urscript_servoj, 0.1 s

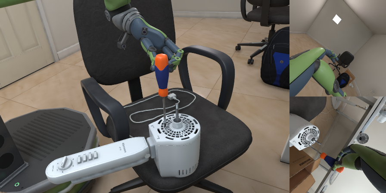R joints 101 61 27 123 25 -103 -107, 10 -720 772, -88 -44 -18, 47 -85 -24, 21, tips 26 49 144, 23 87 145, 6 83 146. L joints -21 51 0 139 -4 -83 56, 533 -87 1014, 38 -88 -27, -92 -36 -12, 118, tips 15 27 141, 23 -110 144, 6 -110 144. Torso joints 524. Camera -432 -980 987, 72 47 -52, 50 -86 -10
servoj([1.7613, 1.0655, 0.4652, 2.1527, 0.4396, -1.7957, -1.8599]) # right
rq_move(210) # right
set_thumb([0.026, 0.049, 0.144]) # right
set_index([0.023, 0.087, 0.145]) # right
set_middle([0.006, 0.083, 0.146]) # right
servoj([-0.3611, 0.8960, 0.0057, 2.4260, -0.0738, -1.4427, 0.9726]) # left
rq_move(0) # left
set_thumb([0.015, 0.027, 0.141]) # left
set_index([0.023, -0.110, 0.144]) # left
set_middle([0.006, -0.110, 0.144]) # left
set_torso([0.524])

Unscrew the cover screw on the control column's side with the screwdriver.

servoj([1.7601, 1.0688, 0.4475, 2.1622, 0.4098, -1.7873, -1.8544]) # right
rq_move(242) # right
set_thumb([0.027, 0.085, 0.132]) # right
set_index([0.023, 0.065, 0.143]) # right
set_middle([0.006, 0.068, 0.143]) # right
servoj([-0.3617, 0.8954, 0.0061, 2.4260, -0.0729, -1.4419, 0.9723]) # left
